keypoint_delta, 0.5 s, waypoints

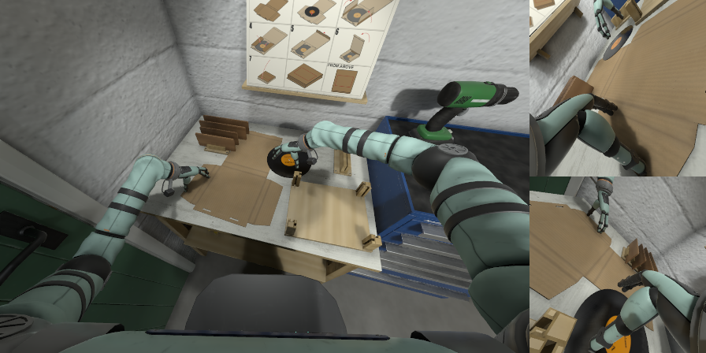R 83 530 473, -6 100 3, -89 -7 45, 81, tips 13 -11 103, 18 89 104, 4 90 106. L -272 580 404, -4 100 6, -73 2 -69, 81, tips 13 11 103, 18 -89 104, 3 -90 105. Base. Head 1 49. Camera 594, 0 80 60, 100 0 0

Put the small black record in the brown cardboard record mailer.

R528535527491495468534506526t500500500i500500500m500500500 L501502500499500500499501499t500500500i500500500m501502501
